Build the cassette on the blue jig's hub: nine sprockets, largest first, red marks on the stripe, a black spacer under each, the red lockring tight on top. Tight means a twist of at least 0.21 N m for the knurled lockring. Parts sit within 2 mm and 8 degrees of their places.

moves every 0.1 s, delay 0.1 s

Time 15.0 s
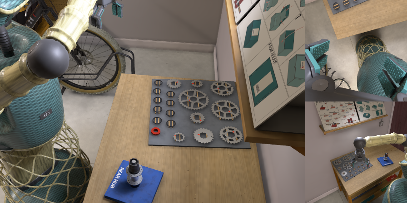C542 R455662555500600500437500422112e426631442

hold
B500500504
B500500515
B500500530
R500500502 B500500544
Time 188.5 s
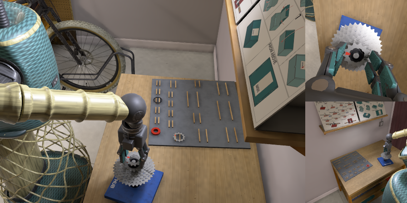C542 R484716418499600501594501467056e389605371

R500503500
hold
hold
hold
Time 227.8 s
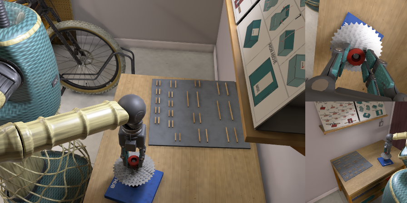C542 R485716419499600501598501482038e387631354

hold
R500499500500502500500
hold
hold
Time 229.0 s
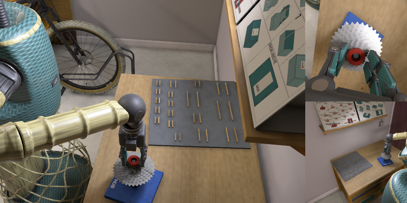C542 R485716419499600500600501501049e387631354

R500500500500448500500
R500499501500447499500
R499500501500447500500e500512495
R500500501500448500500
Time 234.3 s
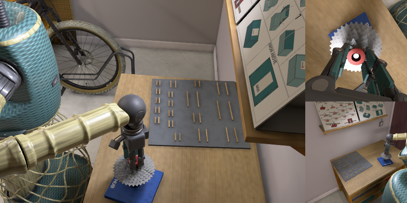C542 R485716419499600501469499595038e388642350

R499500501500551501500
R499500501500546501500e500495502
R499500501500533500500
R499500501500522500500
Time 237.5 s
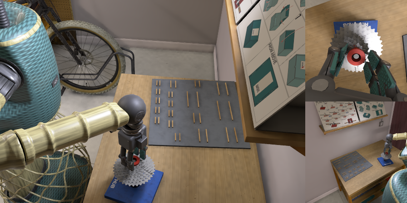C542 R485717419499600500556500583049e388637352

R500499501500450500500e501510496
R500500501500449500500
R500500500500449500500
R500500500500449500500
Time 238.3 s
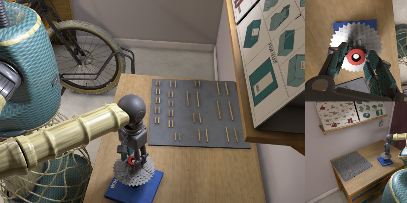C542 R485716419499600500420499560049e388643350

R499500500500449501500
R500500501500449501500
R501500501500450500500
R500499501500450500500
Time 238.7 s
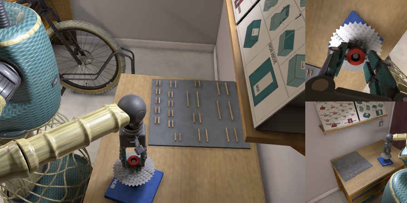C542 R485717419498600500401498487049e389646349

R499500500500450500500
R500500501500450500500e500508497
R500499501500449500500
R500500501500449500500
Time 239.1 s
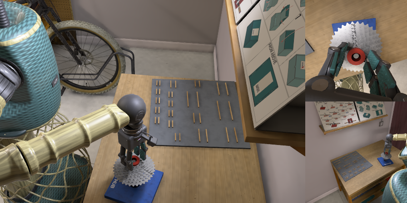C542 R485716419499600500430499429049e389649348

R500500501501450500500
R500500501500450500500
R500500500500450500500
R500500500500458500500
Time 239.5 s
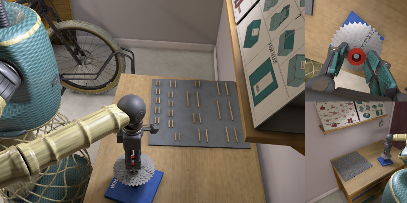C542 R485717419499600500508500400049e389650348

R500499501500477500500
R500499501500493500500
hold
hold
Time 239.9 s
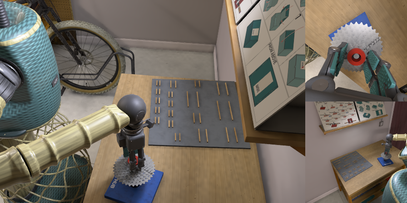C542 R485717419499600501538501407049e389651348

hold
R500499500500500500482
hold
hold
hold
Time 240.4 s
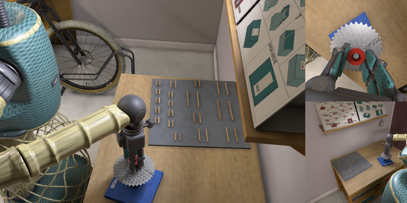C542 R485716419499600501538501407038e389651347

R500500501500503500500
R500500501500519500500
R500500501499537500490e501500500
R500500501499547500500
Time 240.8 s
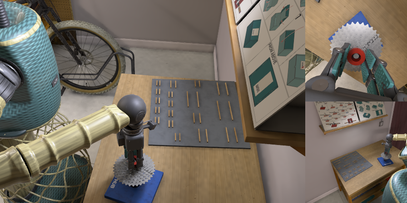C542 R485716419499600501518501402037e389651348

R500500501500550500500
R500500501500551500500
R500500501499551500500
R500500501500551500500
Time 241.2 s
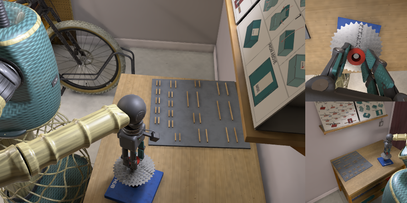C542 R485716419499600501446500416037e389650348

R500500501500551500500
R500500500499551501500
R500500500500551501500e500497501
R500500501500551500500
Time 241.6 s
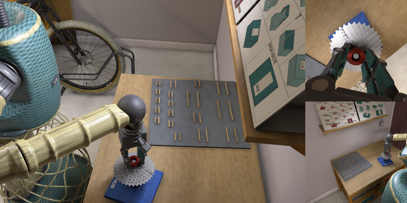C542 R485716419499600501403499477037e388647349

R500500501500552501500
R500500501500552501500
R500500501500551501500
R500500501500550501500e500496501
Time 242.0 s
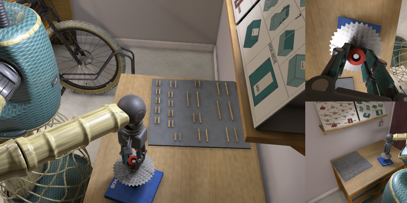C542 R485717419499600501415499552037e388645349

R500500501500551501500
R500500501500551500500
R500500501500551500500
R500500501500551501500
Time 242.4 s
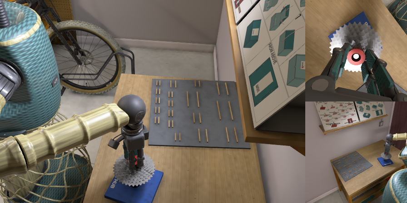C542 R485717419499600501475499597037e388642350

R500500501500551500500
R500500501500552500500e499495502
R500500501500551500500
R500500501500551500500
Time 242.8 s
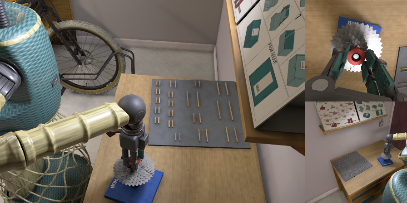C542 R485717419499600501542500591037e388639351

R500500501500551500500
R500500501500551500500
R500500501500551500500e500492503
R500500501500551500500
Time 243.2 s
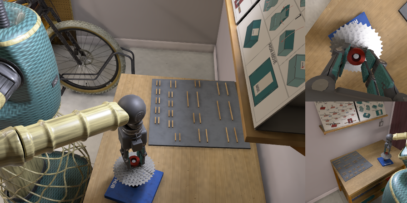C542 R485717419499600501596501527037e387634353

R500500501500539500500
R500500501500522500500
R500500501500512500500
R500500501500509500500
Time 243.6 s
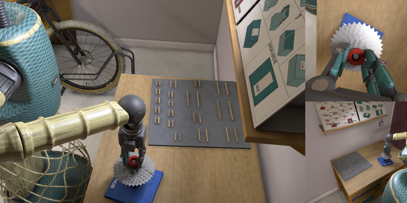C542 R485717419499600501598501479037e387631354

R500500501500509500500
R500500501500509500500
R500500501500506500500
hold
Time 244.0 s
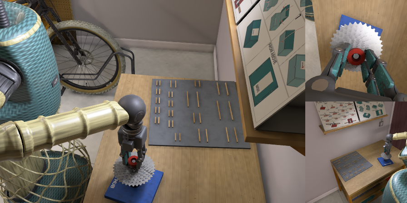C542 R485717419499600501594501467037e387630355

hold
R500500501500500500512
hold
hold
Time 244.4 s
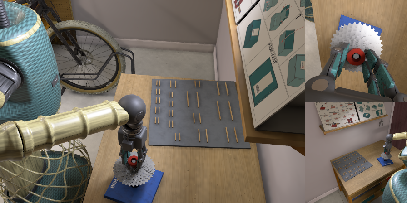C542 R485717419499600501594501465049e387630355

R500499500
R500499500500494500500
R500500500500475500500e501508497
R500500501500457500500
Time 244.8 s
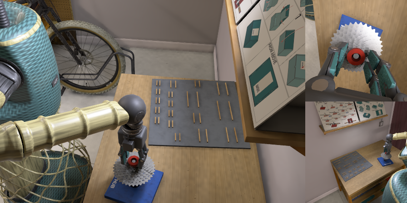C542 R485717419499600501596501474049e387630355

R500500501500450500500
R500500500500450500500
R500499500500450500500e500512495
R500499501500450500500
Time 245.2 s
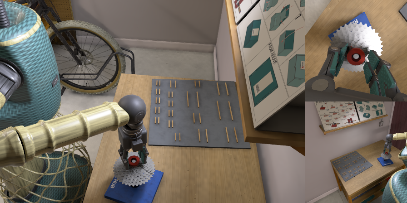C542 R485717419499600501589501546049e388635353

R500500501500449500500
R500500501500449500500
R500500501500449500500
R500500500500449500500
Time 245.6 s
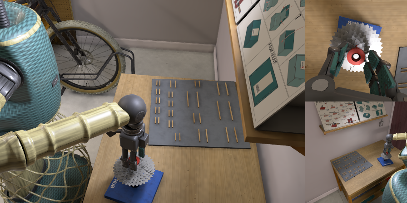C542 R485717419499600500532500595049e388638351

R500500500500450500500e500511496
R500500501500449500500
R500500501500449500500
R500499501500449500500
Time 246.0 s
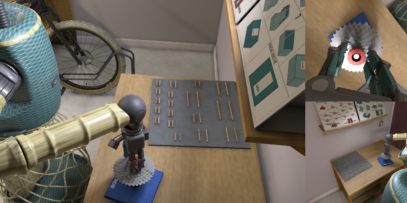C542 R485717419499600500458499591049e388642350

R500499501500450500500
R500500501500450500500
R499500500500449501500
R499500500500449501500e501509497
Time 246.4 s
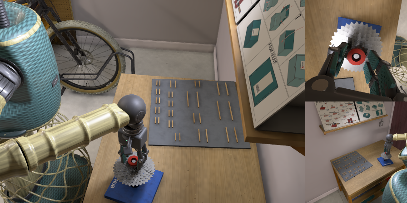C542 R485717419499600500407499536049e388644349

R500500501501449500500
R501500501501450500500
R500499500500450500500
R500499501500450500500
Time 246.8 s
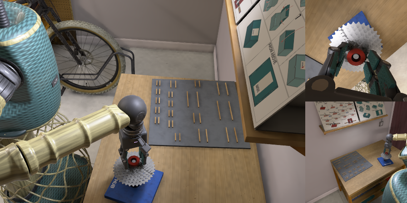C542 R485717419498600501408499461049e389648348

R500500501500449500500
R500500500500449500500
R500500500500449500500
R500499501500450500500e500507498
